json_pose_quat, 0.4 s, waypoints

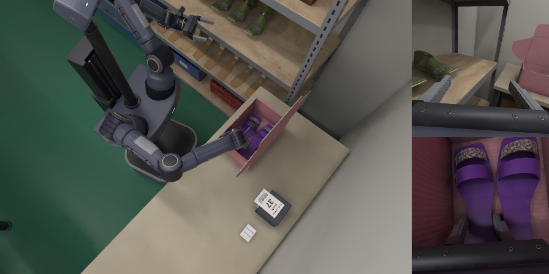R 570 76 28, 0 41 -91, 96 -24 -11, 47. L 186 481 216, 98 16 -7, 16 -99 2, 110. Base. Camera 665 -431 1329, -19 31 -93, 90 44 -3
{"right": {"position": [0.570, 0.076, 0.028], "rotation": [0.168, -0.778, -0.592, -0.125], "gripper": 0.047}, "left": {"position": [0.186, 0.481, 0.216], "rotation": [0.048, -0.729, -0.064, -0.680], "gripper": 0.110}, "base": [0.000, 0.000, 0.000]}

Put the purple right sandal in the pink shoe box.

{"right": {"position": [0.570, 0.076, 0.027], "rotation": [0.170, -0.778, -0.591, -0.125], "gripper": 0.066}, "left": {"rotation": [0.049, -0.728, -0.064, -0.680]}}
